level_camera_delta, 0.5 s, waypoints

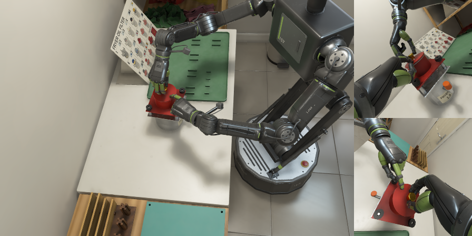R -159 1094 924, 1 100 1, -39 1 -92, 23, tips 14 28 125, 24 66 125, 6 67 125, -10 40 66, -22 39 59. L -105 1150 846, -41 81 41, 57 58 -58, 0, tips 33 -78 95, 29 -110 121, 5 -40 64, -10 -38 58, -22 -37 55. Base. Camera 2087, -8 82 57, 100 9 0

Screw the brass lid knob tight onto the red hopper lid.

R500501498500626500483t501505498i500498499m500498499r500500497l501500497 L501503500499500499500t500500500i499506502m500500500r500500500l500500500 B500500500
